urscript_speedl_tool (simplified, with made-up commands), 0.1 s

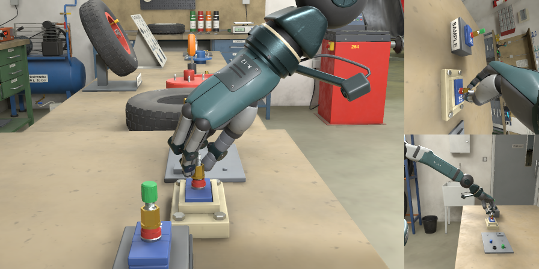R -5 175 507, -30 88 37, -78 0 -62, 3, tips 15 33 125, 16 59 126, 6 43 74. Camera 240, 0 26 96, 100 1 0

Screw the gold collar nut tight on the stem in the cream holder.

speedl(in_tool([0.002, -0.003, 0.008, 0.14, 0.35, 0.29]), a=5)
rq_move(254)
set_thumb([0.005, 0.011, -0.003])
set_index([0.001, -0.013, -0.003])
set_middle([0.000, 0.000, 0.000])
